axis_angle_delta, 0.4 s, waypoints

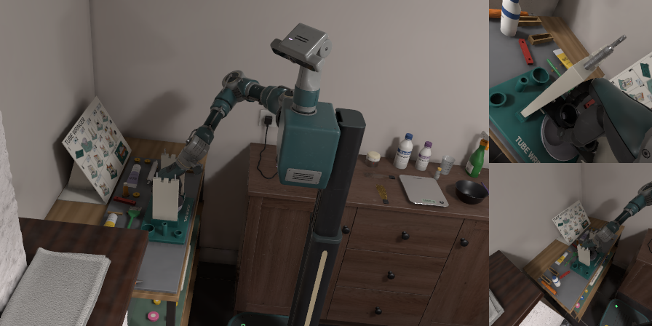R 474 -127 116, 0 -3 -100, 94 35 -1, 46, tips 15 16 124, 24 77 125, 6 77 125, -10 41 57, -22 41 52. Base. Camera 231 1333 1194, -1 -85 -52, -99 -5 10

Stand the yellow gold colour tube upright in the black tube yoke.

position: -0.1 0.0 0.6; gripper: 4.9; thumb: 0.0 -0.2 0.0; index: 0.0 0.2 0.0; middle: 0.0 0.2 0.0; ring: 0.0 -0.1 0.6; little: 0.1 -0.2 0.7
